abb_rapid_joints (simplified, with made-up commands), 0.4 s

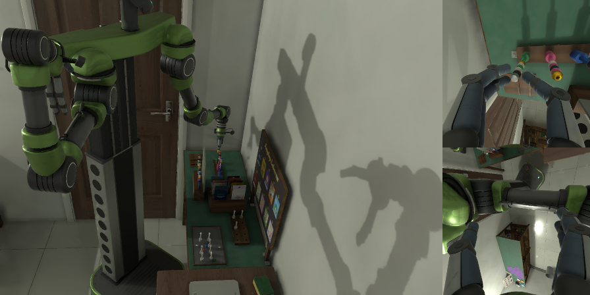R joints 58 78 109 4 108 -3, 188 -403 1703, -23 36 -90, 56 -71 -42, 126, tips 0 -75 146, 12 74 147, -12 74 147. L joints 94 22 54 11 -99 25, 49 707 886, -13 22 -97, 49 -83 -25, 19, tips 0 19 146, 12 -17 147, -12 -17 147. Torso joints 832. Base. Camera 1021 -940 2165, -42 71 -56, 83 55 9
T_ROB_R: MoveAbsJ [57.9,77.7,109.4,3.8,107.8,-3.4], v10, fine, tool0;
T_ROB_R: g_MoveTo 126.1;
T_ROB_R: Set_thumb [0.0,-74.8,145.6];
T_ROB_R: Set_index [11.5,73.6,146.7];
T_ROB_R: Set_middle [-11.5,73.6,146.7];
T_ROB_L: MoveAbsJ [94.5,21.9,54.0,11.0,-98.7,25.4], v10, fine, tool0;
T_ROB_L: g_MoveTo 18.9;
T_ROB_L: Set_thumb [0.0,18.7,145.5];
T_ROB_L: Set_index [11.5,-17.4,146.5];
T_ROB_L: Set_middle [-11.5,-17.3,146.6];
Set_torso [832.0];
Set_base [0.0,0.0,0.0];

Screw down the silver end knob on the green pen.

T_ROB_L: MoveAbsJ [95.1,20.4,56.3,26.3,-79.0,82.1], v200, fine, tool0;
T_ROB_L: g_MoveTo 19.3;
T_ROB_L: Set_thumb [0.0,19.3,145.7];
T_ROB_L: Set_index [11.5,-17.7,146.8];
T_ROB_L: Set_middle [-11.5,-17.7,146.9];
